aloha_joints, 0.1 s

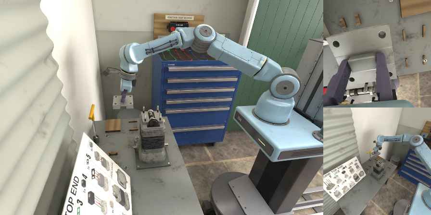R joints 34 66 57 61 144 -74 38, 757 -135 285, 24 -1 -97, -2 -100 1, 40. Torso joints 570. Camera 746 663 691, -18 -84 -51, -98 18 5
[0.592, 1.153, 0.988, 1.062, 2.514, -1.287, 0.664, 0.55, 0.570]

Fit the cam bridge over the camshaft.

[0.671, 1.043, 1.013, 1.320, 2.478, -1.204, 0.768, 0.00, 0.569]
